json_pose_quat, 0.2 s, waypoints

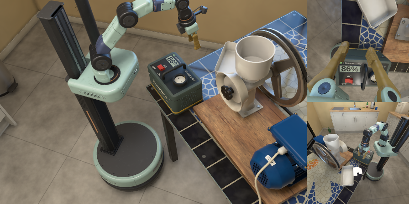R 376 233 209, 16 12 -98, 69 -73 2, 42. Camera 739 -734 1174, -33 51 -79, 91 39 -13
{"arm": {"position": [0.376, 0.233, 0.209], "rotation": [0.026, -0.924, -0.368, -0.096], "gripper": 0.042}}

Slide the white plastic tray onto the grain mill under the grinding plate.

{"arm": {"position": [0.391, 0.245, 0.190], "rotation": [0.026, -0.892, -0.436, -0.119]}}
